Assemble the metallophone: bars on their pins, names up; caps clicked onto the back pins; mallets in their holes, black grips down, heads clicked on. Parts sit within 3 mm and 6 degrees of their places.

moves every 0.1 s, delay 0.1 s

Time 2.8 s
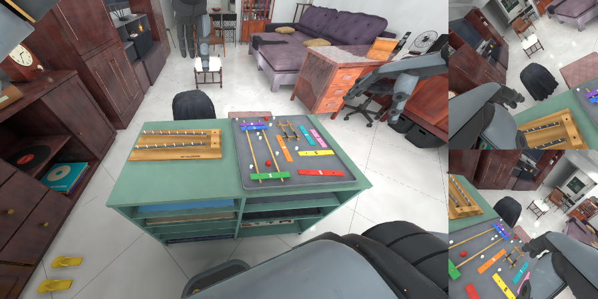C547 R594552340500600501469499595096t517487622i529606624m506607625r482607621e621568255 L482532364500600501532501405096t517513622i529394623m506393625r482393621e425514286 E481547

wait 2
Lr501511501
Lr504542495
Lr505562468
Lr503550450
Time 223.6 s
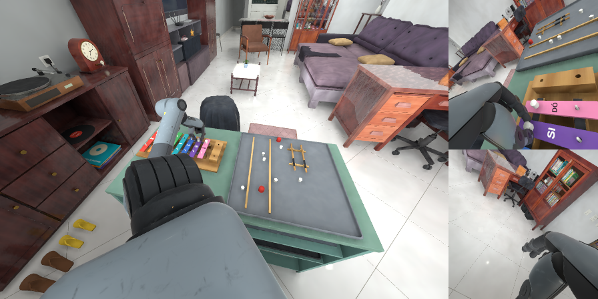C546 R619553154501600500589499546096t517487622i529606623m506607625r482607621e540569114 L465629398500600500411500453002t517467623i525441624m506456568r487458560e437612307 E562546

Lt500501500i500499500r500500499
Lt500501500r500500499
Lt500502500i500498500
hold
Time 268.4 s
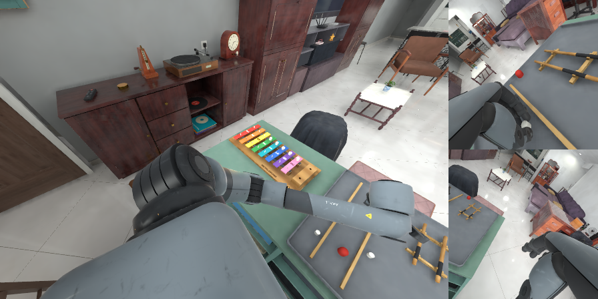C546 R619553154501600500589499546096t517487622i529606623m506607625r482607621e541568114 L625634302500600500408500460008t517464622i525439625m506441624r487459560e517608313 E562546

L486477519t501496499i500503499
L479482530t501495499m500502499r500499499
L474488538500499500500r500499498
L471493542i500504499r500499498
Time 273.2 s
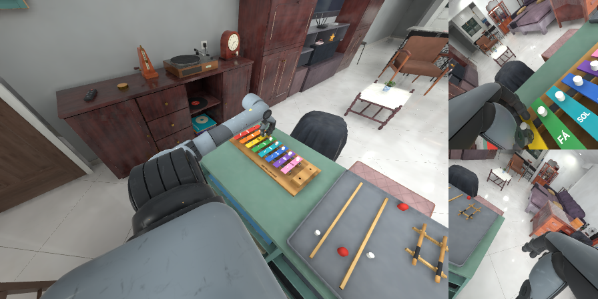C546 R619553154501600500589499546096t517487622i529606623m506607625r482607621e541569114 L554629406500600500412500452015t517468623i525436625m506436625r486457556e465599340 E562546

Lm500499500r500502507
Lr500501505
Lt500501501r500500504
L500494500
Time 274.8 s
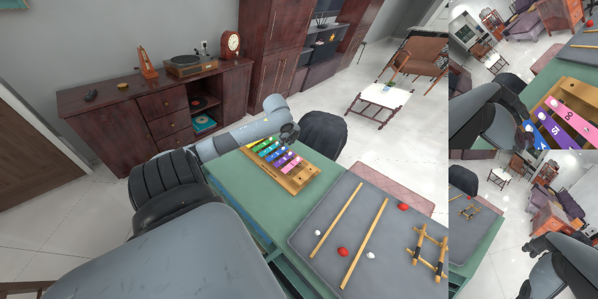C546 R619553154501600500589499546096t517487622i529606623m506607625r482607621e541569114 L570616368500600501409500459020t517472623i525435625m506435625r487460567e468603337 E562546

L522504450499503500500
L522505451499503500500
L521505451500503500500
L521504451500503500500
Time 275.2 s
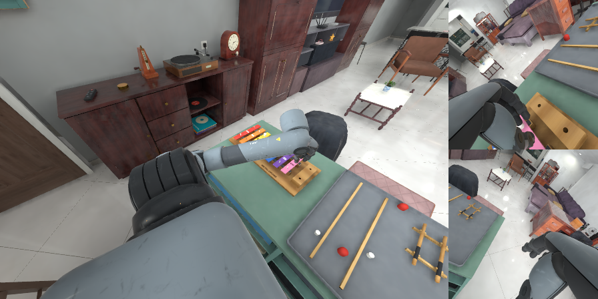C546 R619553154501600500589499546096t517487622i529606623m506607625r482607621e541569114 L580618346500600500407500463020t517472623i525435625m506435625r487460567e474606335 E562546

L522504450500503500500
L522504450500503500500
L522505451500503500500
L522505451499503500500
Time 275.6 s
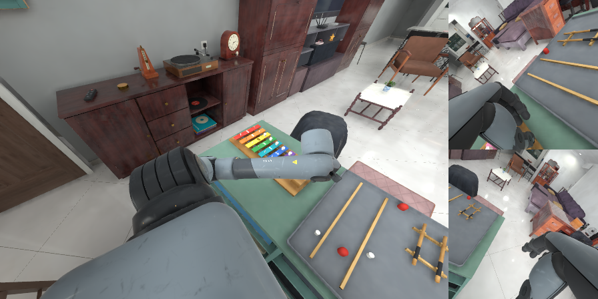C546 R619553154501600500589499546096t517487622i529606623m506607625r482607621e541569114 L588620327500600501406500466020t517472623i525435625m506435625r487460567e482609332 E562546

L522504450499503500500
L521504450500503500500
L521504450500503500500
L521504451500503500500
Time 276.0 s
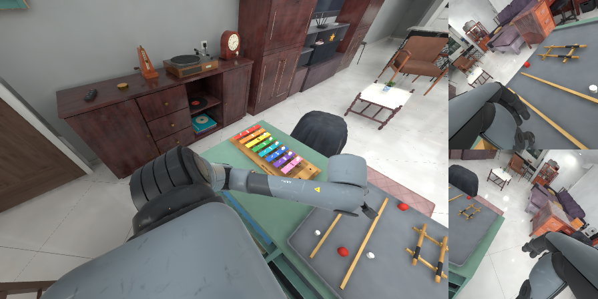C546 R619553154501600500589499546096t517487622i529606623m506607625r482607621e541569114 L598622303499600500404499471020t517472623i525435625m506435625r487460567e498612324 E562546

L521504451500503499500
L521505453499503499500
L519507457499503500500
L514511465500502500500
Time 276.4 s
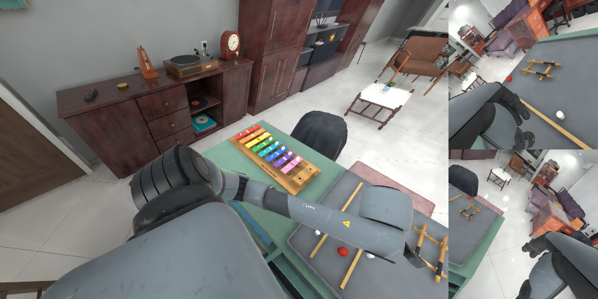C546 R619553154501600500589499546096t517487622i529606623m506607625r482607621e541569114 L606624284500600500403500474020t517472623i525435625m506435625r487460567e507612317 E562546

L510514475e510500491
L506514487500501499500
L502512496
L500507499
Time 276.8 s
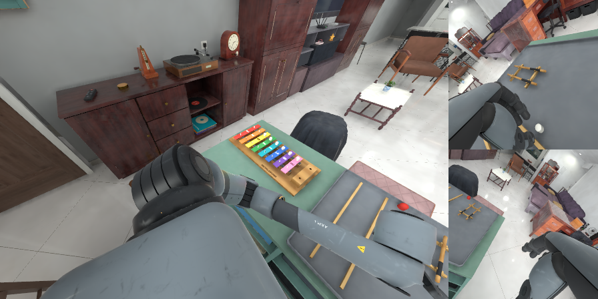C546 R619553154501600500589499546096t517487622i529606623m506607625r482607621e541569114 L610630275500600501403500476020t517472623i525435625m506435625r487460567e513612312 E562546

hold
hold
hold
L502505499t500501500i500498500m500498500
L503510497
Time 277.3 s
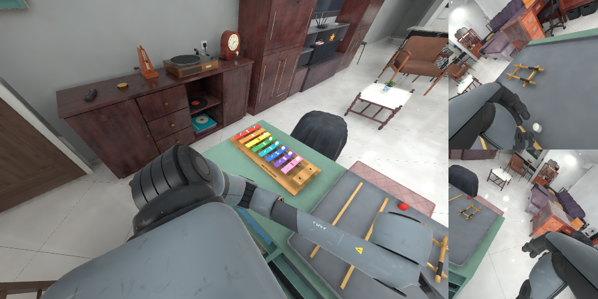C546 R619553154501600500589499546096t517487622i529606623m506607625r482607621e541568114 L610631275500600500403500476020t517472623i525435625m506435625r487460567e512612312 E562546

L503513497t500501500m500499500
L503515498
L502513499
L500509500
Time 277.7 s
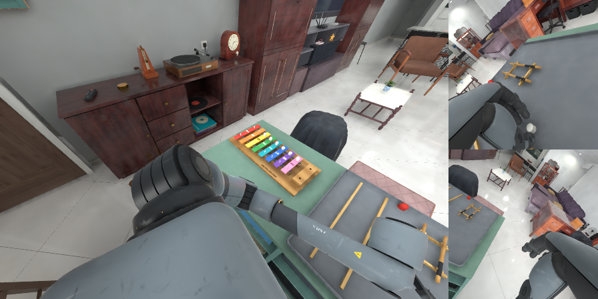C546 R619553154501600500589499546096t517487622i529606623m506607625r482607621e541568114 L612636274500600501403500476023t517473623i525433625m506433625r487460567e512613311 E562546

L499507500
L499505500
hold
L500504500
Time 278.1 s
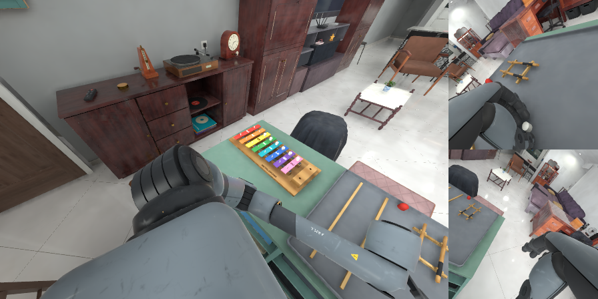C546 R619553154501600500589499546096t517487622i529606623m506607625r482607621e541568114 L612639274501600500403501476023t517473623i525433624m506433625r487460567e511613310 E562546

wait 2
L500502500t500498500i500502500m500503500
L500500500t500496500i500504500m500505500
Lm500505500
L499500500t500496500i500505500m500505500
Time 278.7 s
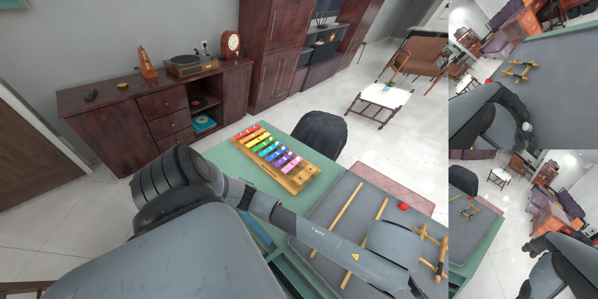C546 R619553154501600500589499546096t517487622i529606623m506607625r482607621e541568114 L612639273500600500403500476017t517470623i525436625m506438625r487460567e511613310 E562546

Lt500497500i500505500m500505500
Lt500497500i500505500m500505500
Lt500496501i499506500m500506500
L500499500i499506500m500506500
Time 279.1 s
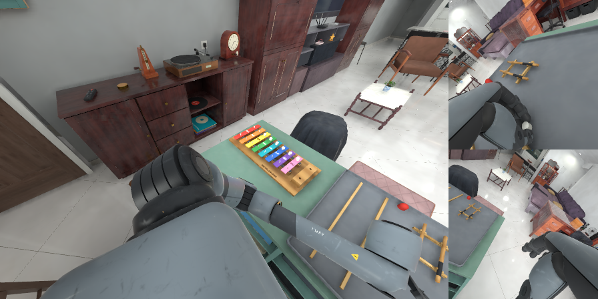C546 R619553154501600500589499546096t517487622i529606623m506607625r482607621e541568114 L612639273500600500403500476009t517467623i525440625m506443625r487460567e511613310 E562546

L500496500t500499499i500503499m500501499
L500491500t501494497i500503498m500501498r500500499
L499485501t501490496i500504498m500502498r500500497
L498480504t501489496i500505498m500503498
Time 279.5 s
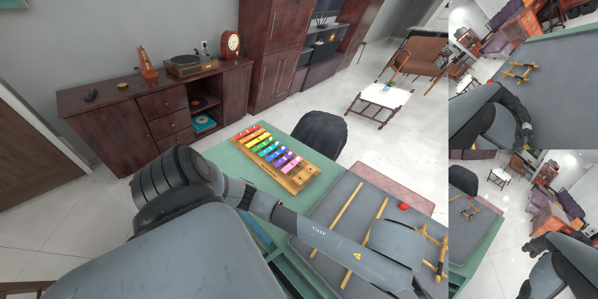C546 R619553154501600500589499546096t517487622i529606623m506607625r482607621e541568114 L612635273500600500403500476006t517466623i525441625m506445624r487460565e512613311 E562546

L495477514t501491497i500506498m500504498r500500497
L490477524500501500500r500500497
L484483535t501492498r500500497e484497522
L480489544m500503499r500500497
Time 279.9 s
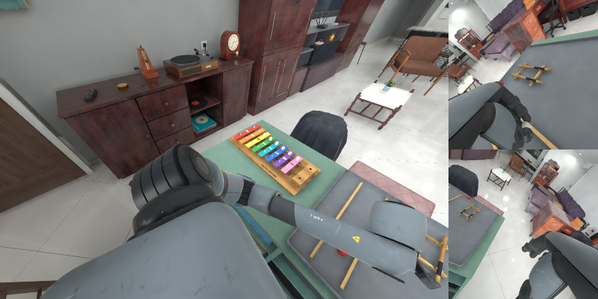C546 R619553154501600500589499546096t517487622i529606623m506607625r482607621e541569114 L607626283500600500403500477005t517465623i525441625m506446624r487460561e509612317 E562546

L478494548500501501500
L477497549r500499497
L477499550500501500500
L477499550
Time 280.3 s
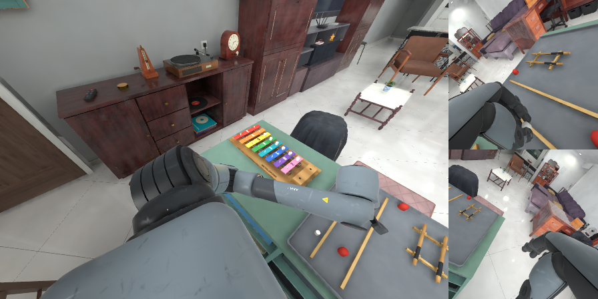C546 R619553154501600500589499546096t517487622i529606623m506607625r482607621e541568114 L599624302500600500402500478005t516465623i525441625m506446624r487459558e499611324 E562546

L477498550r500499499
L478498549500501500500
L478499549
L477499549
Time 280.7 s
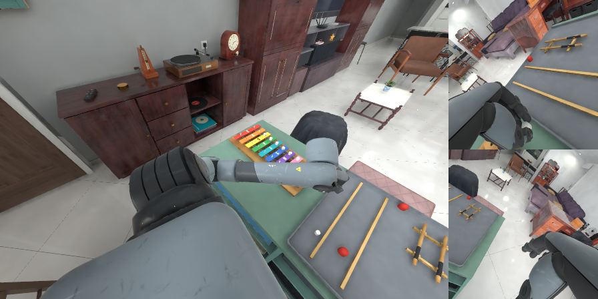C546 R619553154501600500589499546096t517487622i529606623m506607625r482607621e541568114 L589623324500600500402500480005t516465623i525441625m506446624r487458557e484609332 E562546

L477498550500501501500
L477498550
L477499550
L477499550
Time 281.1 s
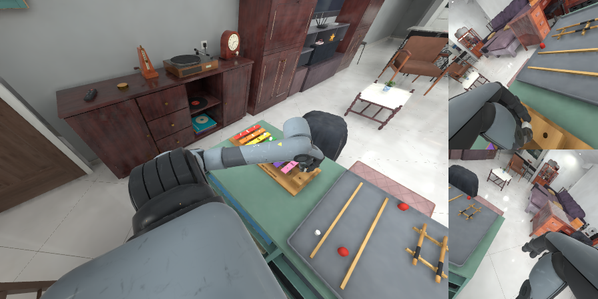C546 R619553154501600500589499546096t517487622i529606623m506607625r482607621e541568114 L579623346500600500402500481005t516465623i525441625m506446624r487458557e472604336 E562546

L477498549500501500500
L477498549
L477499550
L478499550501501500500
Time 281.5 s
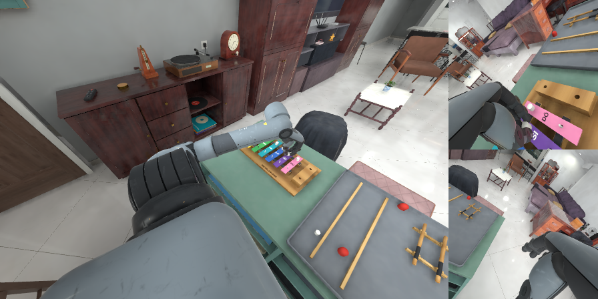C546 R619553154501600500589499546096t517487622i529606623m506607625r482607621e541568114 L569622368500600500402499482005t516465623i525441625m506446624r487458557e464599339 E562546

L478498549
L477498549500501500500
L477498550
L478498549
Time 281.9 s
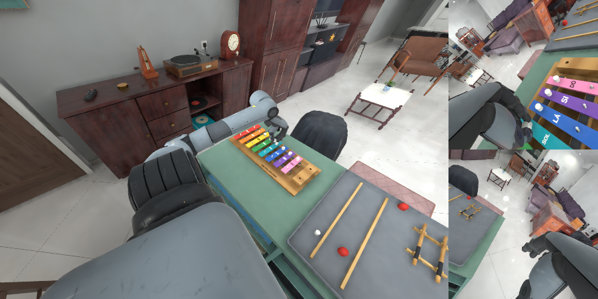C546 R619553154501600500589499546096t517487622i529606623m506607625r482607621e541569114 L558621393500600500401500484005t516465623i525441625m506446624r487458557e461593344 E562546

L479498547500501500500
L480500543
L483502537
L487506528501500500500
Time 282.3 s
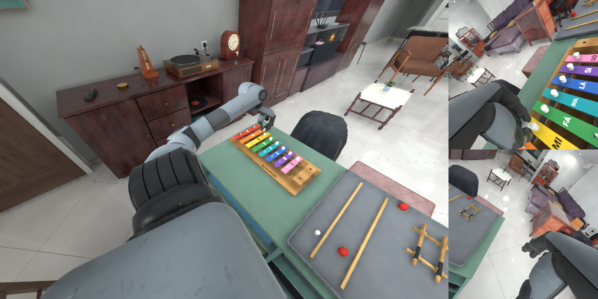C546 R619553154501600500589499546096t517487622i529606623m506607625r482607621e541569114 L550621411500600499401500485005t516465623i525441625m506446624r487458557e465588347 E562546

L492509516
L497510506
L500506501
L500502500
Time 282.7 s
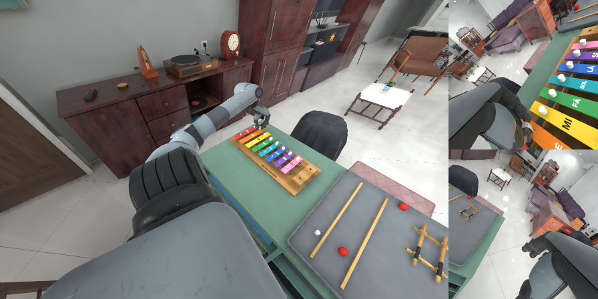C546 R619553154501600500589499546096t517487622i529606623m506607625r482607621e541568114 L548625416500600500401500485005t516465623i525441625m506446624r487458557e467588348 E562546

hold
hold
L501503500
L502506501
L501506501
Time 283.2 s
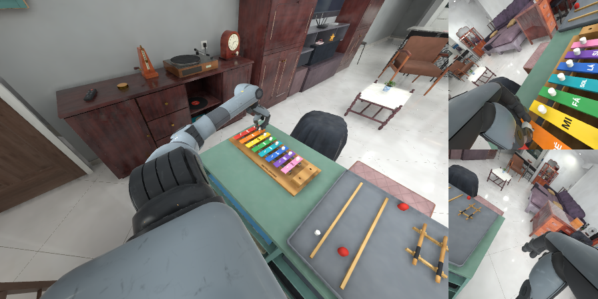C546 R619553154501600500589499546096t517487622i529606623m506607625r482607621e541568114 L548626416500600500401500485005t516465623i525441625m506446624r487458557e467588348 E562546

L501505500
L500506500
L500506500
hold
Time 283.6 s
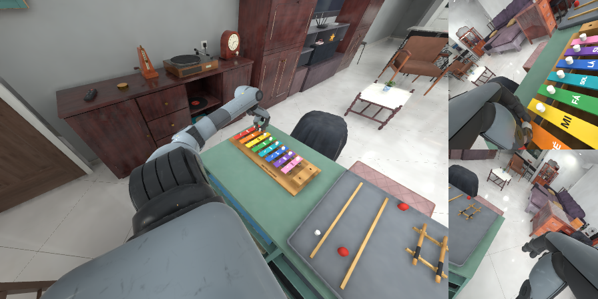C546 R619553154501600500589499546096t517487622i529606623m506607625r482607621e541568114 L548628416500600500401500485005t516465623i525441625m506446624r487458557e468589347 E562546

hold
hold
Lt501495499i500504499m500501500
Lt500499500i500501500m500500501
Lt500501500i500499500m500499500
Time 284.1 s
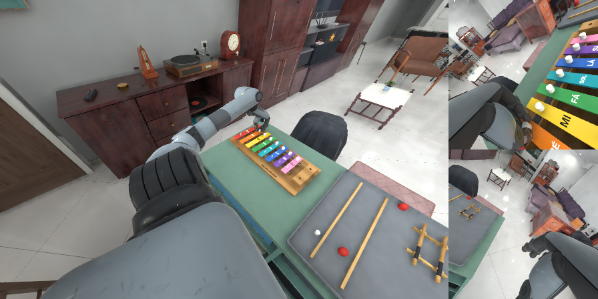C546 R619553154501600500589499546096t517487622i529606623m506607625r482607621e541568114 L548629416500600500401500485005t517465623i525441625m506446624r487458557e468589347 E562546

Lt500501500i500498500m500498500
Lt500502499i500498499m500497499
Lt500503500i500497500m500497500
Lt500505500i500495500m500492500r500501503
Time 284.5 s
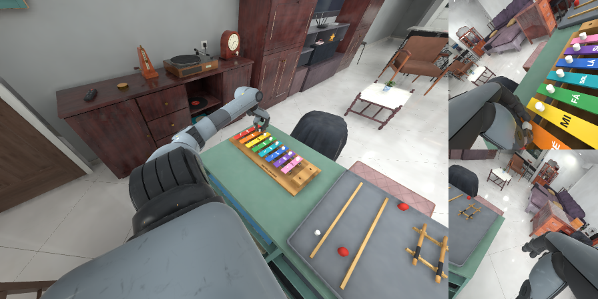C546 R619553154501600500589499546096t517487622i529606623m506607625r482607621e541568114 L548629416500600500401500485010t516468623i525439625m506443624r487458557e468589347 E562546

Lr500502506
Lt500502500i500498500m500495500r500502506
Lr500501506
hold
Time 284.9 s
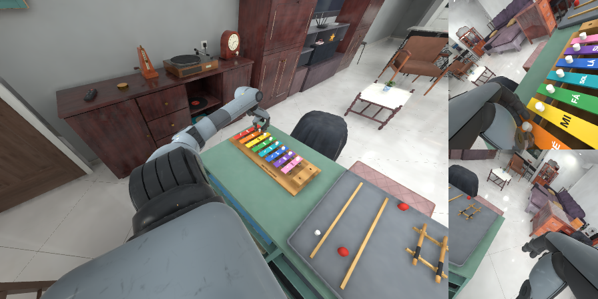C546 R619553154501600500589499546096t517487622i529606623m506607625r482607621e541568114 L548629416500600500401500485020t516472623i525435625m506436624r487460563e468589347 E562546

hold
L500497500
L500491500r500500501
L500483499
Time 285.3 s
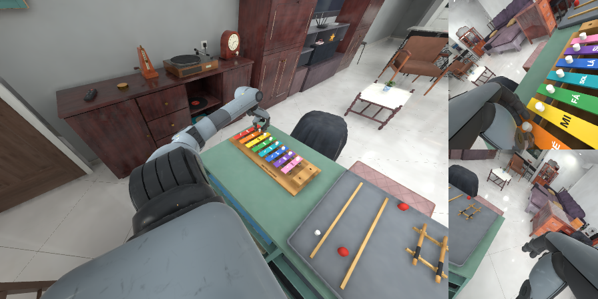C546 R619553154501600500589499546096t517487622i529606623m506607625r482607621e541568114 L548628416500600500401500485020t516472623i525435625m506435624r487460566e468589347 E562546

L500478498
L501476491500499500500
L504474480500497500500
L507480467500496500500
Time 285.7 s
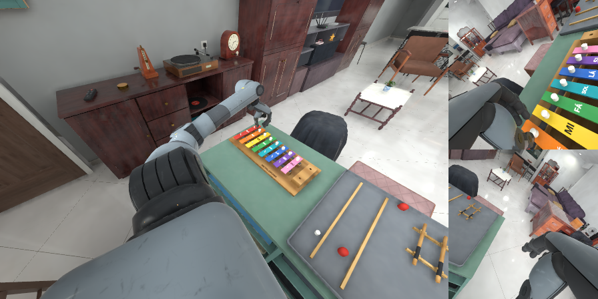C546 R619553154501600500589499546096t517487622i529606623m506607625r482607621e541568114 L548620414500600500401500484020t516472623i525435625m506435624r487460567e466587348 E562546

L510490457500494500500
L511498451499493500500
L512503448499493500500
L512505448500493500500
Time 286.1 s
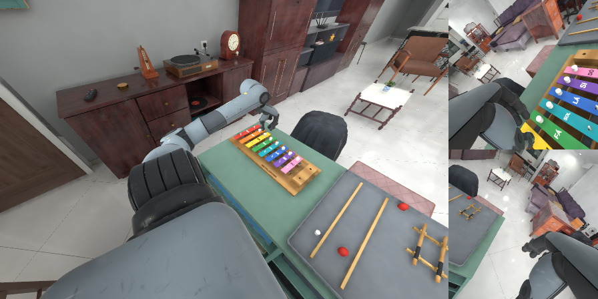C546 R619553154501600500589499546096t517487622i529606623m506607625r482607621e541568114 L553614394500600500403500474020t516472623i525435625m506435624r487460567e456592343 E562546

L512505447500493500500
L512505448499493500500
L512505448499493500500
L512505448499493500500
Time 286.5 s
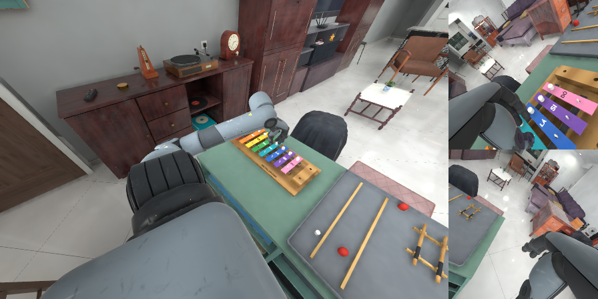C546 R619553154501600500589499546096t517487622i529606623m506607625r482607621e541568114 L558617371500600500407500464020t516472623i525435625m506435624r487460567e453597338 E562546

L512505448500493500500
L512506448500493501500
L512505448500493501500
L512505448499493500500
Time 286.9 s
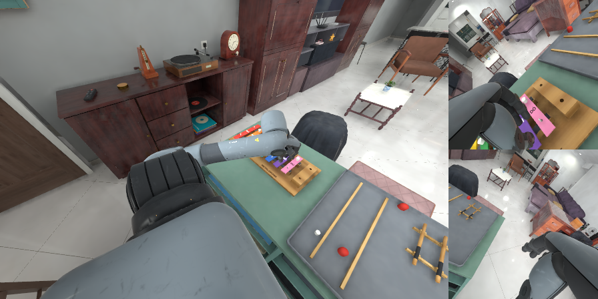C546 R619553154501600500589499546096t517487622i529606623m506607625r482607621e541568114 L562619351500600501411500455020t516472623i525435625m506435624r487460567e455601335 E562546

L512505448499493500500
L512505447500493500500
L512505448500493500500
L512505448500493500500
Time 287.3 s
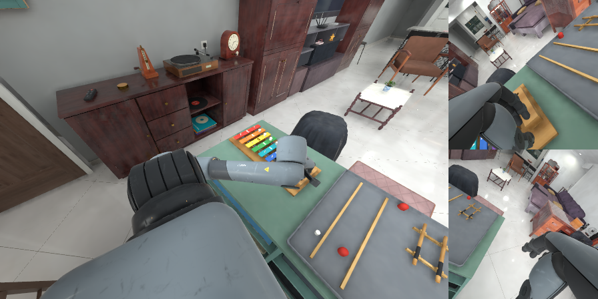C546 R619553154501600500589499546096t517487622i529606623m506607625r482607621e541568114 L567621328500600500416500445020t516472623i525435625m506435624r487460567e465607332 E562546

L512505448500493500500
L511505449499493501500
L511506451499493501500
L509509459500495500500
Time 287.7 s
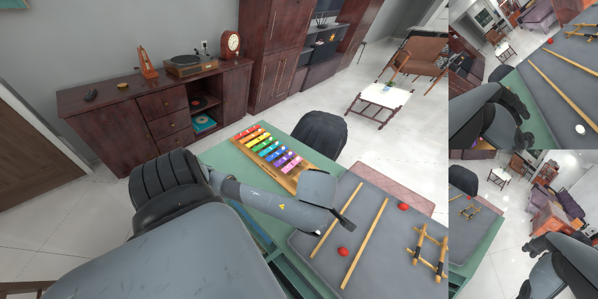C546 R619553154501600500589499546096t517487622i529606623m506607625r482607621e541568114 L573623302500600500424500435020t516472623i525435625m506435624r487460567e484616323 E562546

L507513469500496500500e516505487
L504515481
L502514492499499500500
L500510498
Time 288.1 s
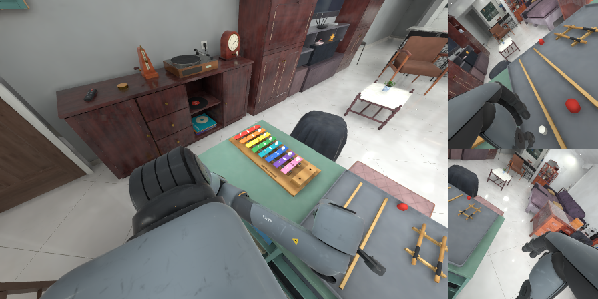C546 R619553154501600500589499546096t517487622i529606623m506607625r482607621e540569114 L575629290500600500428500431020t516472623i525435625m506435624r487460567e488618318 E562546

hold
hold
L500500500
hold
L501503500
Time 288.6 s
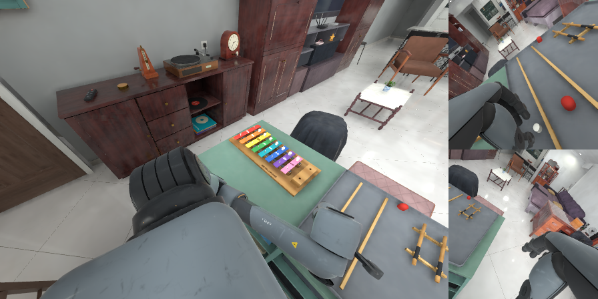C546 R619553154501600500589499546096t517487622i529606623m506607625r482607621e541569114 L575631290500600500428500431020t516472623i525435625m506435624r487460567e487618318 E562546

L504507499
L505511498
L504514498
L502514499
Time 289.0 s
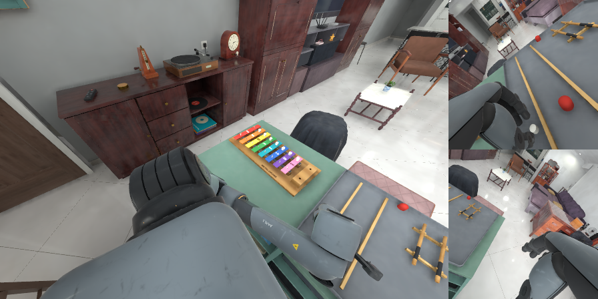C546 R619553154501600500589499546096t517487622i529606623m506607625r482607621e540569114 L577635290500600500428500431020t516472623i525435625m506435624r487460567e487618318 E562546

L500511500
L499508500
L500506500
L500503500
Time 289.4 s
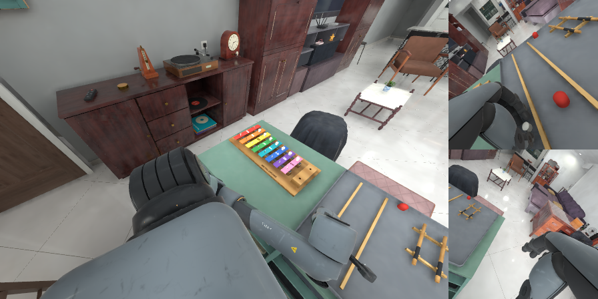C546 R619553154501600500589499546096t517487622i529606623m506607625r482607621e541569114 L577639289500600500428500431020t516472623i525435625m506435624r487460567e485618317 E562546

hold
hold
L500501500t501499500i500503500m500502500
L500500500t501496500i500505500m500505500
hold
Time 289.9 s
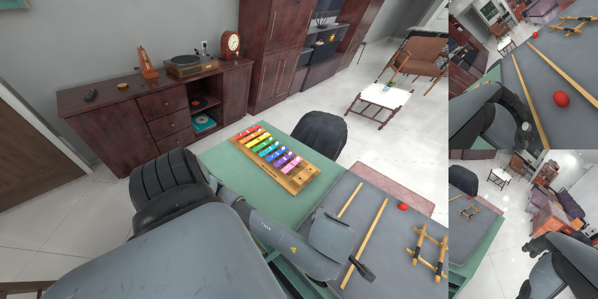C546 R619553154501600500589499546096t517487622i529606623m506607625r482607621e541569114 L577639289500600500428500431017t517470623i525436625m506437625r487460567e485618317 E562546

L499500499i499506500m500505500
Lt500497500i499506499m500505500
Li499507499m500505500
Lt500499501m500505500
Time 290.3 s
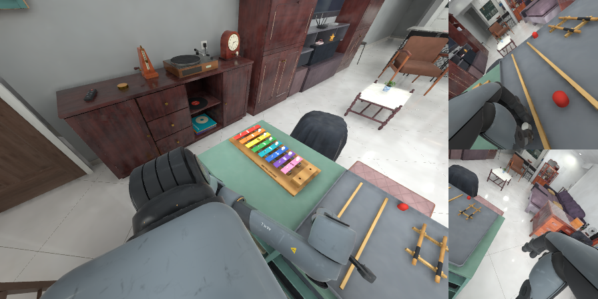C546 R619553154501600500589499546096t517487622i529606623m506607625r482607621e541569114 L577639289500600500428500431009t517468623i524442625m506443625r487460567e485618317 E562546

L500499501t500502500i500501500m500505500
L500495501t500496499i500501499m500501499r500500499
L500491500t501490497i500503499m500501498r500500497
L500486500
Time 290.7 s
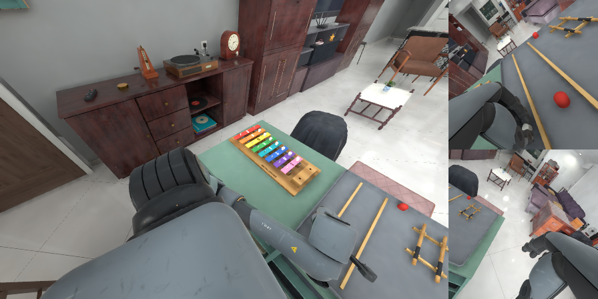C546 R619553154501600500589499546096t517487622i529606623m506607625r482607621e541569114 L577637289500600500428500431007t517468623i524443625m506445624r487460566e486618317 E562546

L500481503i500504499m500503499r500500497e508497504
L497478513t500494499r500500497
L494477524i500505498r500500497
L490483535r500500497
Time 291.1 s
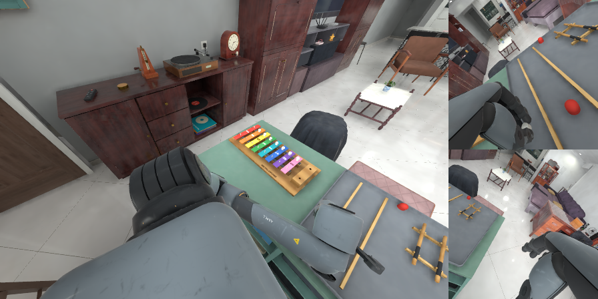C546 R619553154501600500589499546096t517487622i529606623m506607625r482607621e540569114 L576628295500600500428500431006t517467623i524443625m506445625r487460562e487617320 E562546

L488489544500499500500
L486493550t501492498m500503498r500499497
L486497552501499500500t501491497m500504498e469488517
L486498551501498500500t501490497i500505499e470487516
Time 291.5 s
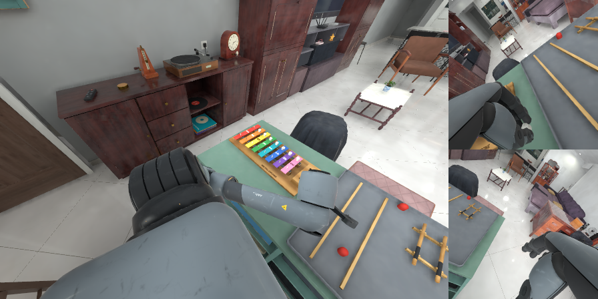C546 R619553154501600500589499546096t517487622i529606623m506607625r482607621e541569114 L570624316500600500428500430006t517467623i524444624m506445624r487459558e475613327 E562546

L486498551r500499499
L486498551500499500500i499506498
L486499552500499500500r500499499
L486499552r500499499
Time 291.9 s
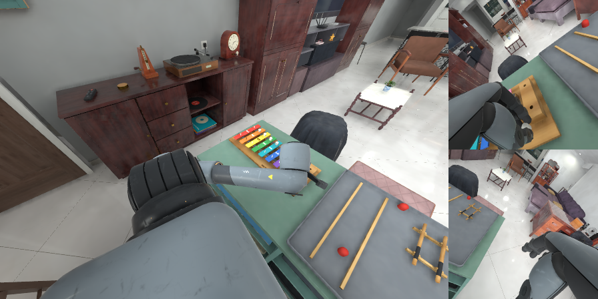C546 R619553154501600500589499546096t517487622i529606623m506607625r482607621e541569114 L565624335500600500430500429005t517466623i524444625m506445625r487458557e465609331 E562546

L486498552500499500500
L486498552
L486498551501498500500e486488506
L486498551e489488507
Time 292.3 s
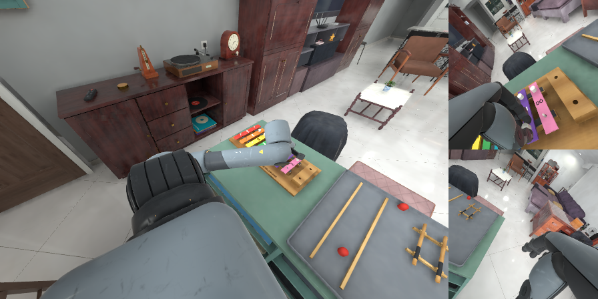C546 R619553154501600500589499546096t517487622i529606623m506607625r482607621e541569114 L559623361500600499431499428005t517466623i524444625m506445625r486457556e456603334 E562546

L486498552e492490506
L486499552500499499500e495491506
L486499551
L486498551501499500500
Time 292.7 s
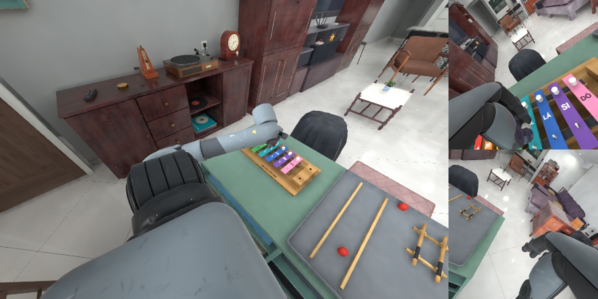C546 R619553154501600500589499546096t517487622i529606623m506607625r482607621e541569114 L553622384500600499432500427005t517466623i524444625m506445625r486457556e453598337 E562546

L487498551
L487498551501499500500
L486498551500498500500
L487498549
